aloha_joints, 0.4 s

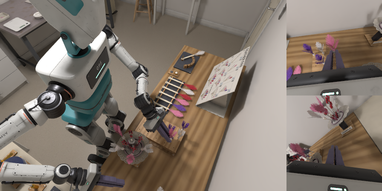R joints 79 118 -121 133 139 7 -12, 376 -397 136, 84 20 -50, -30 -59 -75, 4. L joints 47 -6 -60 90 9 -87 52, 541 -129 142, 64 -23 -74, -27 -96 7, 11. Torso joints 373. Base. Camera 516 -488 1006, -18 55 -82, 96 29 -1
[0.828, -0.101, -1.055, 1.578, 0.164, -1.516, 0.909, 0.09, 1.385, 2.063, -2.109, 2.326, 2.426, 0.127, -0.201, 0.03, 0.373, 0.000, 0.000, 0.000]

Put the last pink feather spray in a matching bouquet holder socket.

[0.790, 0.043, -0.979, 1.772, 0.414, -1.389, 0.686, 0.06, 1.384, 2.063, -2.110, 2.325, 2.426, 0.129, -0.202, 0.05, 0.373, 0.000, 0.000, 0.000]
